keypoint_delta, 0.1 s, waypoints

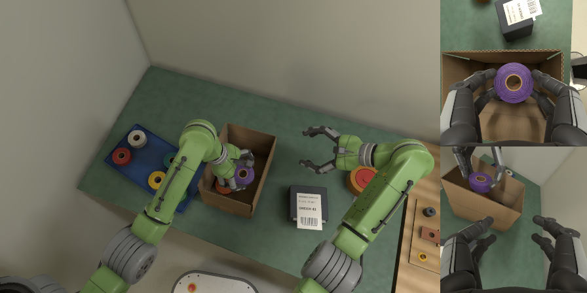R 203 788 359, -73 56 39, 15 -43 89, 66, tips 19 -41 147, 18 41 147, -18 41 147, -18 -41 146. L 10 846 309, 40 92 -1, -36 15 -92, 57, tips 18 36 146, 18 -36 146, -18 -34 146, -18 34 146. Base. Camera 1901, -6 90 43, 100 6 0

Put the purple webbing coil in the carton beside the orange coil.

R500501500499501497501497505t500500500i500500500m500500500r500500500 L506555498503497510494503485t500489498i500515498m500513497r500488498 B500500500
